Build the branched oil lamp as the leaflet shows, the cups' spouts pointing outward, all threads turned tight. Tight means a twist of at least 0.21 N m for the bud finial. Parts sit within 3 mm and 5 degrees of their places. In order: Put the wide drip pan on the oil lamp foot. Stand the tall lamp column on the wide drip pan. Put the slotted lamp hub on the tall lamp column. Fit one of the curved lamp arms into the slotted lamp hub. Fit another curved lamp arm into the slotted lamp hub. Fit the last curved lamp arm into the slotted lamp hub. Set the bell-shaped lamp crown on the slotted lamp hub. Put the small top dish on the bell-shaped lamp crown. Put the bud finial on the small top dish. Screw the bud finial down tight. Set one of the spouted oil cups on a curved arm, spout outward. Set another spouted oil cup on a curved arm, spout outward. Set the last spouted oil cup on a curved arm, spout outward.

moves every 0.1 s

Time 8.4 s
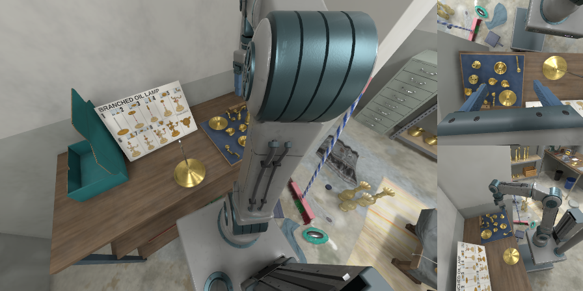C552 R526571370506599492420500440091e517516287 E475552

R474542531491471491491
R474543532492471490500
R475542532494471489492
R475542533495471488500
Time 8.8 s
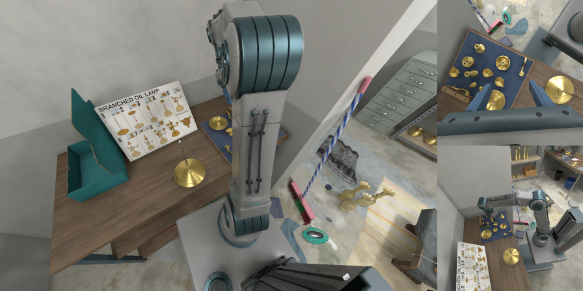C552 R514591385529595486458500409074e511521305 E475552

R475542533496471488491
R475542535497471488500
R475542536499471487492
R474542536501471487500
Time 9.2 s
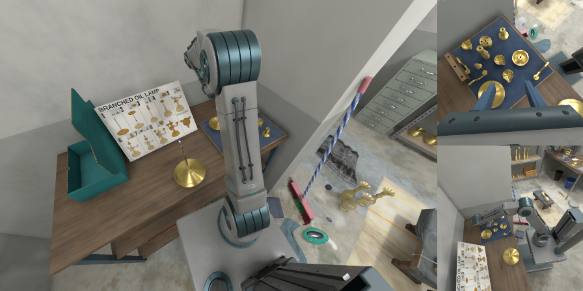C552 R505607399548588496494499400057e503528321 E475552

R473541536502472488492
R474539536503472488500
R475537534504474489497
R481528526504480492500
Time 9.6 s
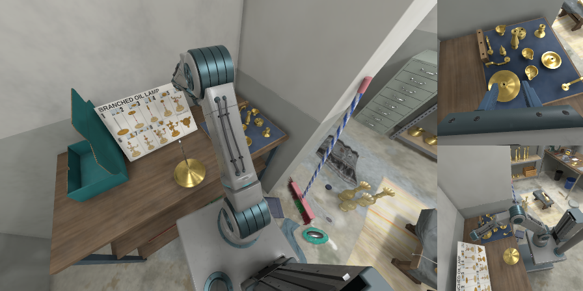C552 R493626415560577523537499407046e492537331 E475552

R488517517504487495500
R495507508503493498500
hold
hold
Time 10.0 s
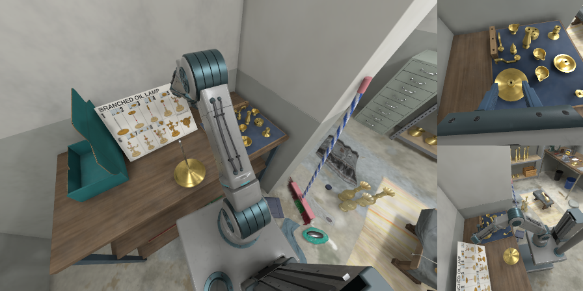C552 R491629419560574530545500411046e489540333 E475552

hold
R501508501500502500500
R501518502500503500500
R501532503500505500500
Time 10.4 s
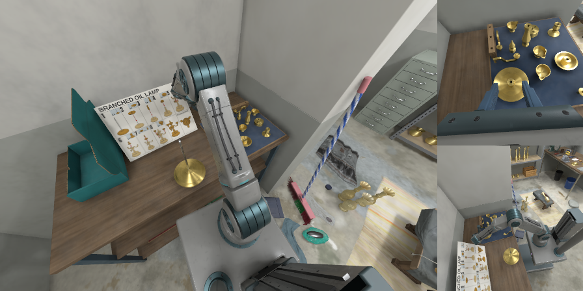C552 R491634419561574529543500409046e488542335 E475552

R501541503500507500500
R501537503499506500500
R501525502500504501500
R501511500
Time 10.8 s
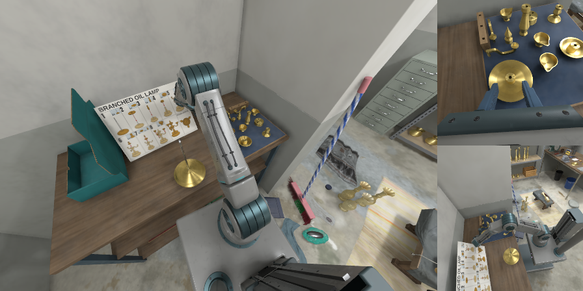C552 R491647420562574524535500406046e484550342 E475552

hold
R499500500
hold
R501501500
R505507502
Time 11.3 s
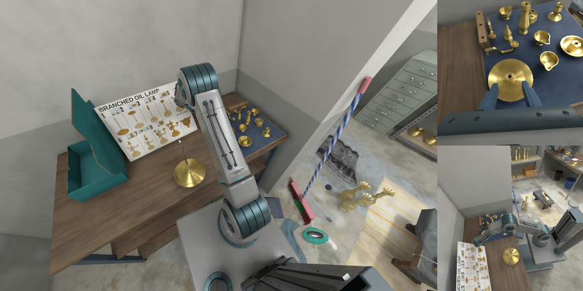C552 R491648420562575524536500407046e484551343 E475552

R511514504
R517521507
R520525508499500500500
R518522507
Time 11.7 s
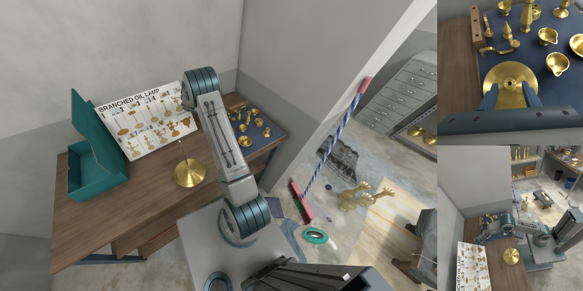C552 R499657423563575523535499406046e485555347 E475552

R513517505
R507508502
R503503501
R500500500
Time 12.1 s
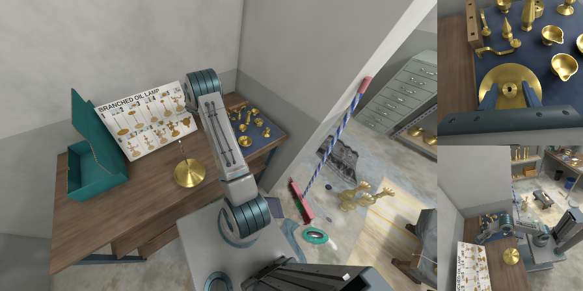C552 R501660424562575523535499407046e486557349 E475552

R499500500500500500460
R499499500500500500460
R500500500500500500471
hold
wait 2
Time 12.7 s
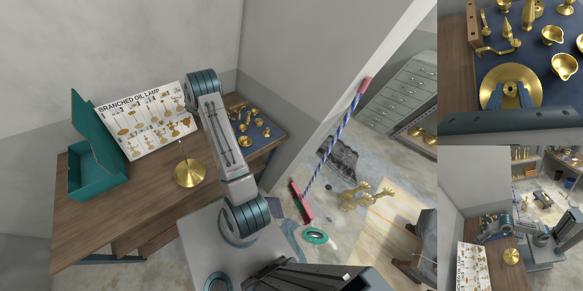C552 R501660424562575523535499407028e486557349 E475552

R500491500
R500480499
R497465491501503500500
R493454481500507499500
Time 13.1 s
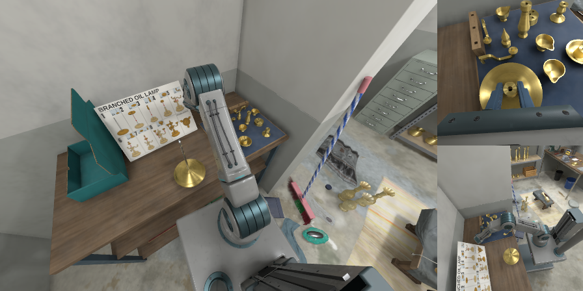C552 R500650421563575522533500405028e487553345 E475552

R486452468500510499500
R482457458500513500500
R481460453500514500500
R481460453499515500500
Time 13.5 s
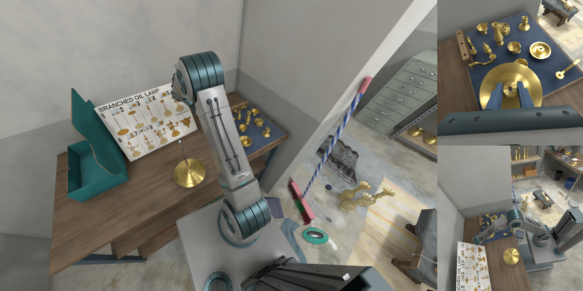C552 R493632404566575510515500401028e487541334 E475552

R481460453499515499500
R481460453499515499500
R481460453500516500500
R481459453500516500500
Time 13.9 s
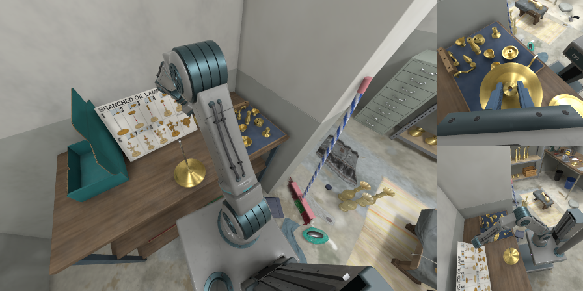C552 R486618387566575497495500400028e488533322 E475552

R481460453500515499500
R480460453499515499500
R481461454499515500500
R482464458500514500500
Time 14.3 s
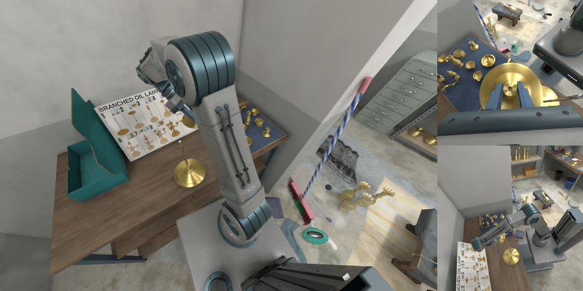C552 R477601367564575482474500403028e490527312 E475552

R486473467500510500500
R491482479499507500500
R496491490
hold
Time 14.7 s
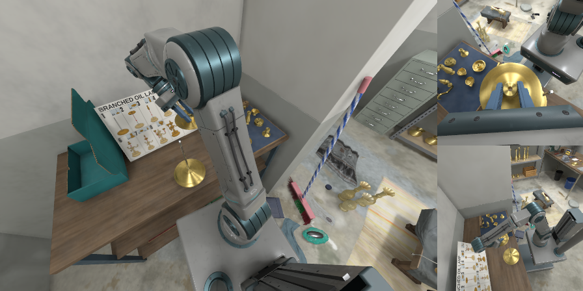C552 R473593357561575475464499407028e491525307 E475552

R499499500
hold
R499499498
R494499486
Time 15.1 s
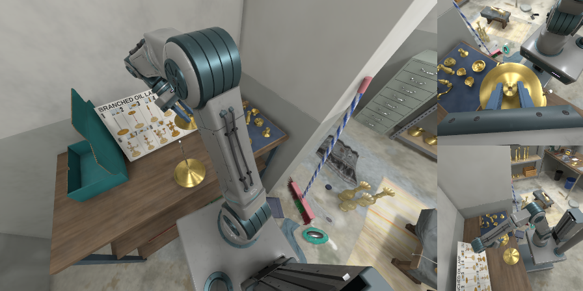C552 R472593357561575475463499407028e491525307 E475552

R488499474
R484500465
R483502463
R486503468500500499500
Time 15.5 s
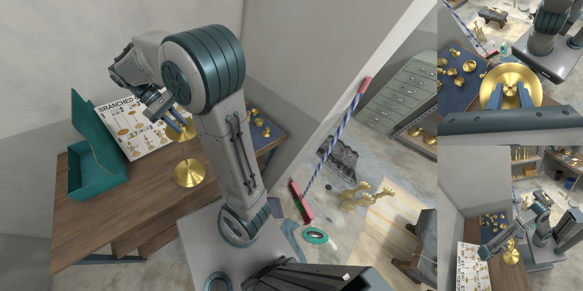C552 R466594344561575476464499407028e492523302 E475552

R490502477
R494502486500500500500
R498503493
R499503498
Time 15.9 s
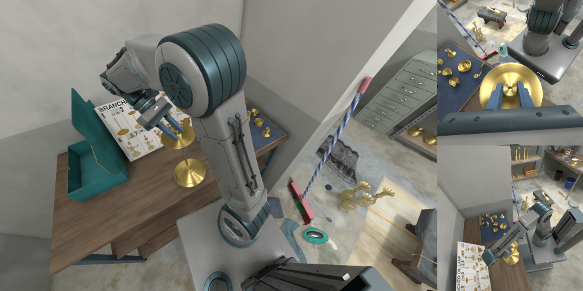C552 R463595337562575476464500407028e492522299 E475552

R500503499
R500504499
R500504499
R500504499
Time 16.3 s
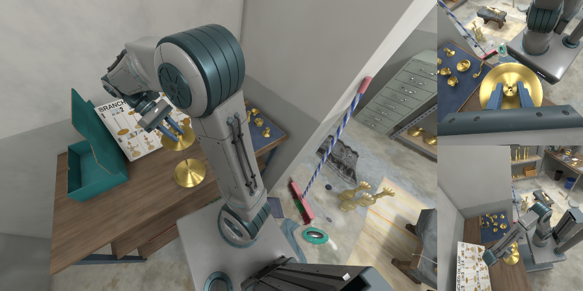C552 R463597337562575476464500407028e491522299 E475552

R500504499
R500505499
R500505500
R500503501
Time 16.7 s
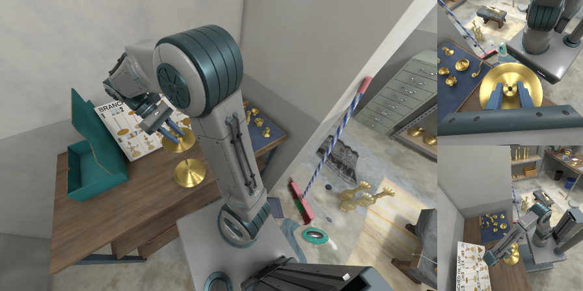C552 R463599337562575476464500407028e491523300 E475552

hold
hold
R500507500
R500517500
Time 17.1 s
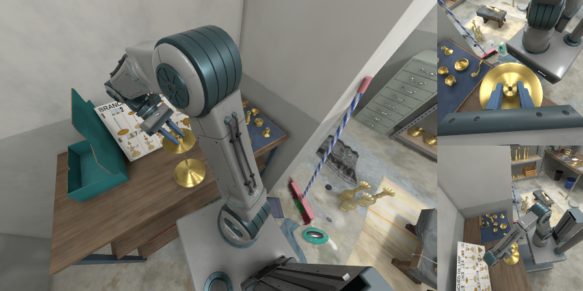C552 R463601337562575476464500407028e490523300 E475552

R500531501
R500540500
R500545500
R500546500
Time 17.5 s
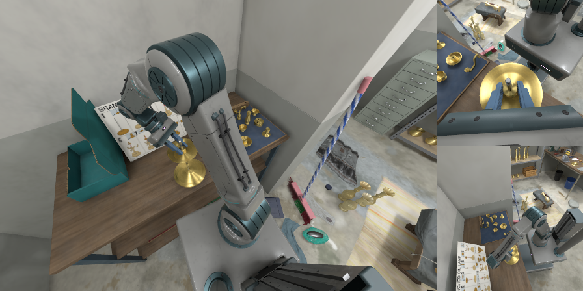C552 R463617337562574476464500407028e485526305 E475552

R500546500
R500546500
R500545500
R500544500
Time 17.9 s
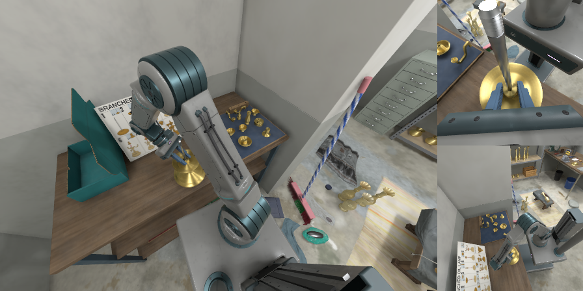C552 R463639337562574476464500407028e477532312 E475552

R500541500
R500535500500501501500
R500523500
R500512500
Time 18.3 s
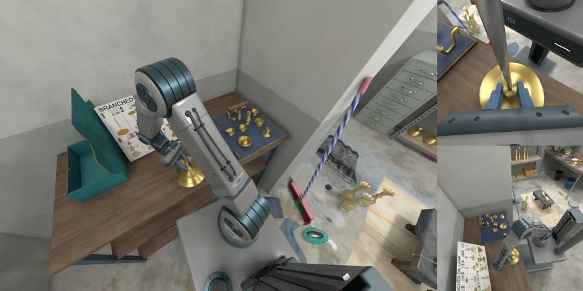C552 R463653337562575476463500407028e471539318 E475552

R500504500
hold
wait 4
R500500500
R500501500
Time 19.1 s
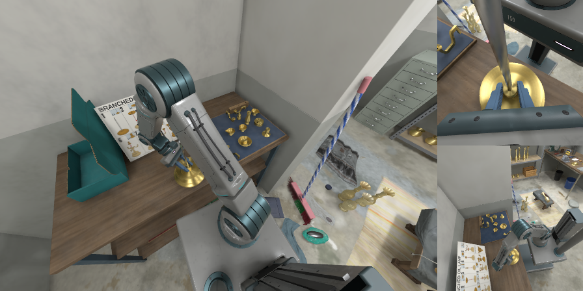C552 R463653337561575476463500407028e470540319 E475552

R500502500
R500499500
hold
hold
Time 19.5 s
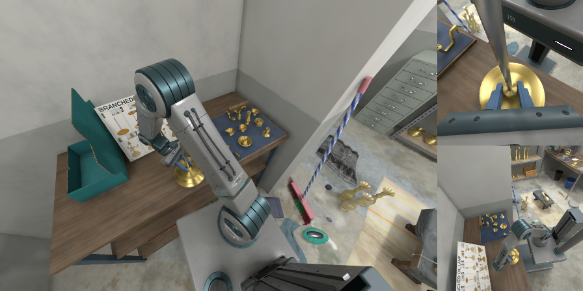C552 R463654337561575476463500407028e470540319 E475552

hold
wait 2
R500500499500500500518
hold
hold
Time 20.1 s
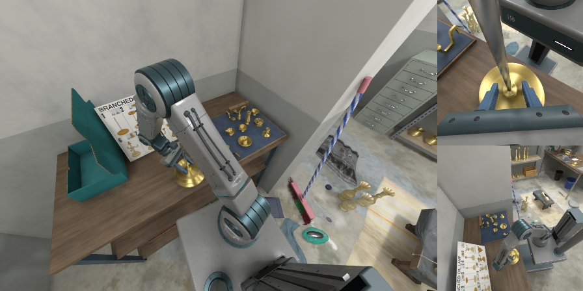C552 R463654337562575476463500407046e470540319 E475552

hold
hold
R496494502
R490487505
R480479514
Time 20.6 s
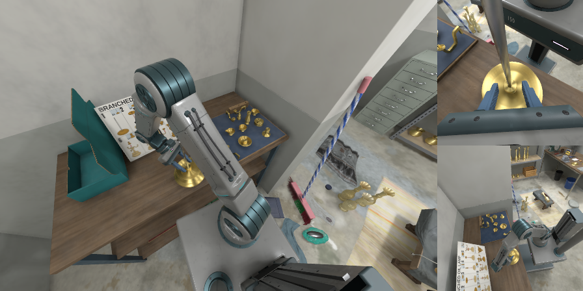C552 R460650338561575476463500407046e470539319 E475552

R473474525
R472479540
R477490552
R483497560500500501500
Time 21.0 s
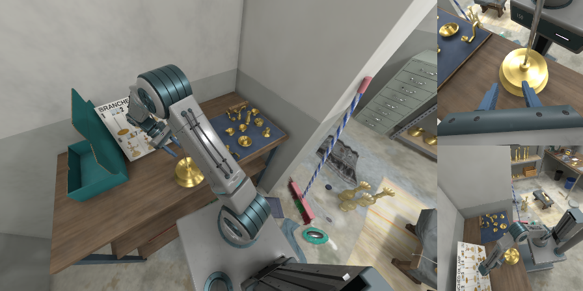C552 R450642356561575476463500407046e468544323 E475552

R489498562
R504497560501499501500
R520497557501499501500
R537496549501500502500
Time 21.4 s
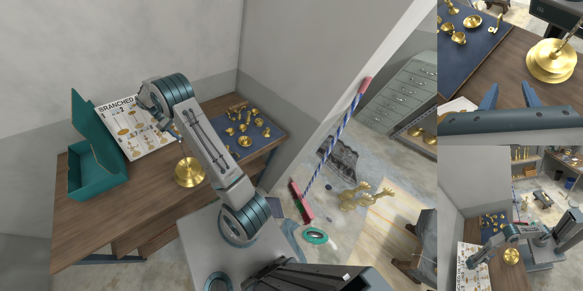C552 R454641381560576476464500407046e468554335 E475552

R548496539501500502500
R554495532
R555495530501500501500
R555495529501500502500
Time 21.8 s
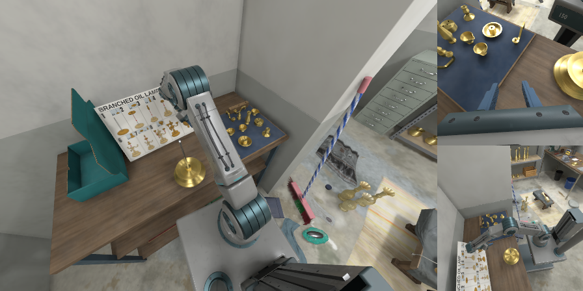C552 R476639394558578477463499407046e478551340 E475552

R556495528
R556495529501499501500
R555496529502499501500
R555495529501500501500
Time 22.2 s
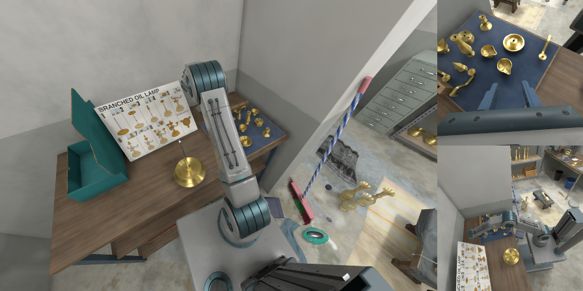C552 R501637406557579478464500407046e489550344 E475552

R555495529501500502500
R555496529
R556495528501500501500
R554495528501500501500
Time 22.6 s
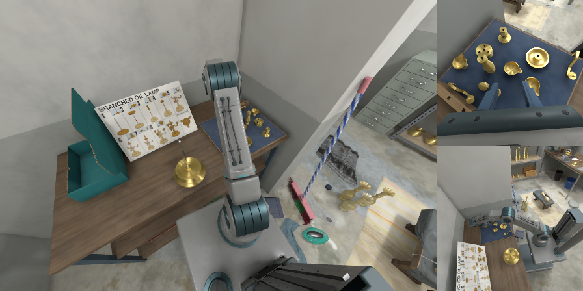C552 R524635418555581478463500407046e500552350 E475552

R552496527501500501500
R540496521501500501500
R527497513
R513498506
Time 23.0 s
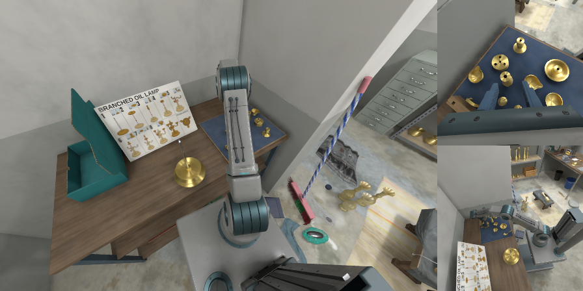C552 R540633426554582479463500407046e508557355 E475552

R505500502
hold
hold
R504507500
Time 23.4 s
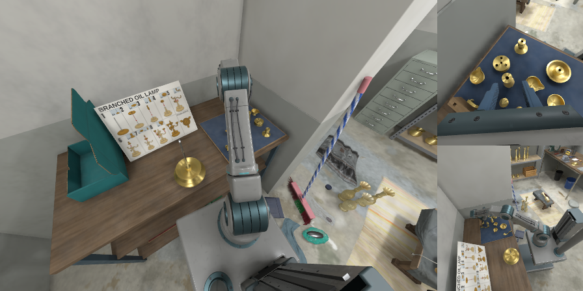C552 R540634426554582479464500407046e509557355 E475552

R510515500
R516523499500499501500
R518526497
R515523496
